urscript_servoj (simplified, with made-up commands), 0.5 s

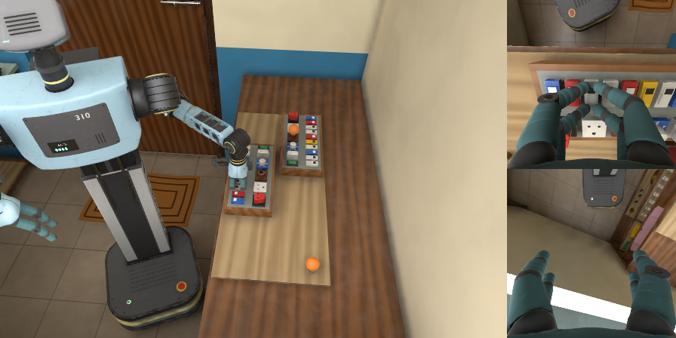R joints 126 44 -101 115 -60 92 159, 378 -133 427, 0 0 -100, 0 100 0, 112, tips 19 -66 131, 19 66 131, -19 66 131, -19 -66 131. L joints -51 0 46 133 -146 92 125, 116 430 76, 0 0 -100, -93 38 0, 3, tips 19 10 130, 19 -9 130, -19 -9 130, -19 9 130. Torso joints 807. Base. Camera 926 226 1132, -62 20 -76, 30 95 0
right: servoj([2.2065, 0.7612, -1.7685, 2.0044, -1.0544, 1.6115, 2.7790])
right: rq_move(0)
right: set_thumb([0.019, -0.066, 0.131])
right: set_index([0.019, 0.066, 0.131])
right: set_middle([-0.019, 0.066, 0.131])
right: set_ring([-0.019, -0.066, 0.131])
left: servoj([-0.8966, -0.0086, 0.8106, 2.3217, -2.5463, 1.5992, 2.1903])
left: rq_move(249)
left: set_thumb([0.019, 0.010, 0.130])
left: set_index([0.019, -0.009, 0.130])
left: set_middle([-0.019, -0.009, 0.130])
left: set_ring([-0.019, 0.009, 0.130])
set_torso([0.807])
set_base([0.000, 0.000, 0.0000])

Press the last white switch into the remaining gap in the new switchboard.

right: servoj([2.2092, 0.7630, -1.7665, 2.0028, -1.0516, 1.6152, 2.7771])
left: servoj([-0.8742, 0.0275, 0.8540, 2.3668, -2.5033, 1.6893, 2.2300])
left: rq_move(192)
left: set_thumb([0.019, 0.028, 0.131])
left: set_index([0.019, -0.028, 0.131])
left: set_middle([-0.019, -0.028, 0.131])
left: set_ring([-0.019, 0.028, 0.131])
set_torso([0.806])
set_base([0.000, 0.000, -0.0002])
